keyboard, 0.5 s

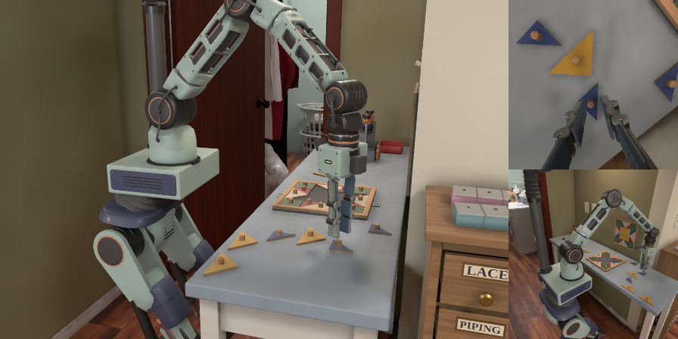R 186 409 1019, 0 100 1, 74 0 67, 28. Base. Camera 461, 0 27 96, 100 0 0

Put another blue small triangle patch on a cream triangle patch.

> f18 s6 e1
